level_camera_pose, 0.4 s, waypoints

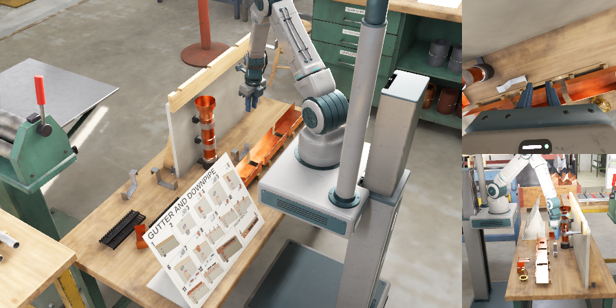R 43 1026 1544, -7 100 7, 71 0 70, 26. Base. Camera 1211, -2 64 77, 100 4 0
R511757636493600507571500570026 B500500500

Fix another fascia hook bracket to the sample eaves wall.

R505779622494600504554500584026
